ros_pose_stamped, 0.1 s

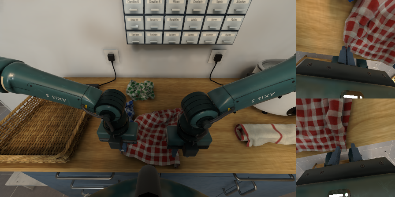R 298 -106 956, 1 1 -100, 0 -100 -1, 34. L 324 87 941, 0 0 -100, -8 -100 0, 2. Base. Head 0 42. Camera 113 0 1361, 74 0 -67, 0 -100 0
right_pose: {position: {x: 0.2982, y: -0.1058, z: 0.9558}, orientation: {x: -1.000, y: 0.000, z: -0.005, w: 0.003}}
right_gripper: {position: 0.0335}
left_pose: {position: {x: 0.3236, y: 0.0871, z: 0.9414}, orientation: {x: -0.999, y: 0.038, z: 0.000, w: 0.001}}
left_gripper: {position: 0.0018}
base: {forward: 0.0000, left: 0.0000, turn_left: 0.000}
head: {pan: 0.001, tilt: 0.733}

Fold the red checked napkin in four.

right_pose: {position: {x: 0.2992, y: -0.0988, z: 0.9588}, orientation: {x: -1.000, y: 0.000, z: -0.005, w: 0.002}}
left_pose: {position: {x: 0.3236, y: 0.1031, z: 0.9504}, orientation: {x: -1.000, y: 0.025, z: 0.000, w: 0.001}}
left_gripper: {position: 0.0000}
base: {forward: 0.0000, left: 0.0001, turn_left: 0.000}
